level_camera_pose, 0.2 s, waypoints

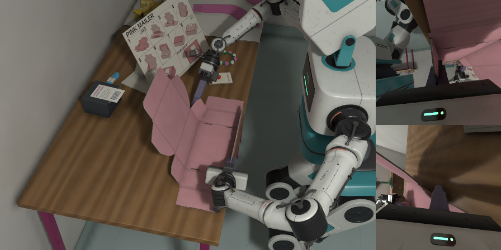R 24 1218 1342, -37 61 -70, 13 78 61, 0. L 152 1206 1046, 20 43 88, -97 -1 22, 3. Base. Camera 1247, 0 70 71, 100 0 0
R506804585463561430513578561000 L538801511520543588403499522003 B500500500

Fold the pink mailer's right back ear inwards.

R515802583464561430513578561000 L538803512520542588402500522000
